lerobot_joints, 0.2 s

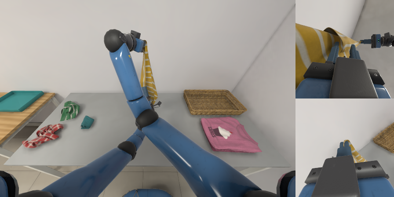R joints -38 72 80 -59 -89 39, 705 27 1465, 89 -39 -23, -44 -87 -24, 2. L joints -26 38 45 -153 -75 -113, 702 25 1172, 52 23 82, -85 15 50, 35. Torso joints 668. Base. Head 0 42. Camera 114 0 1601, 74 0 -67, 0 -100 0
{"right_j1.pos": -37.7, "right_j2.pos": 71.8, "right_j3.pos": 80.1, "right_j4.pos": -58.6, "right_j5.pos": -88.8, "right_j6.pos": 38.7, "right_grip.pos": 2, "left_j1.pos": -25.6, "left_j2.pos": 37.5, "left_j3.pos": 45.2, "left_j4.pos": -153.3, "left_j5.pos": -74.6, "left_j6.pos": -112.8, "left_grip.pos": 37, "t1.pos": 667.9, "forward.pos": 0.0, "left.pos": 0.0, "turn_left.pos": 0.0, "pan.pos": 0.0, "tilt.pos": 42.0}

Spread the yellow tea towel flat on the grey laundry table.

{"right_j1.pos": -37.7, "right_j2.pos": 71.8, "right_j3.pos": 80.1, "right_j4.pos": -58.7, "right_j5.pos": -88.8, "right_j6.pos": 38.7, "right_grip.pos": 0, "left_j1.pos": -25.6, "left_j2.pos": 37.3, "left_j3.pos": 45.7, "left_j4.pos": -153.2, "left_j5.pos": -74.4, "left_j6.pos": -113.0, "left_grip.pos": 0, "t1.pos": 667.9, "forward.pos": 0.0, "left.pos": 0.1, "turn_left.pos": 0.0, "pan.pos": 0.0, "tilt.pos": 42.2}
